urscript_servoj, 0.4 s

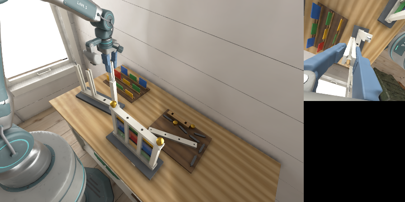R joints -9 19 104 -1 56 -86, 533 82 1023, 1 -1 -100, -100 -9 -1, 23. Torso joints 144. Base. Camera 99 -431 1500, 60 32 -73, 56 -82 11
servoj([-0.1655, 0.3251, 1.8177, -0.0121, 0.9850, -1.4935])
rq_move(190)
set_torso([0.144])
set_base([0.000, 0.000, 0.0000])

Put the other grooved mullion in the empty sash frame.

servoj([-0.2615, 0.3075, 1.9908, -0.0042, 0.8309, -1.4275])
rq_move(255)
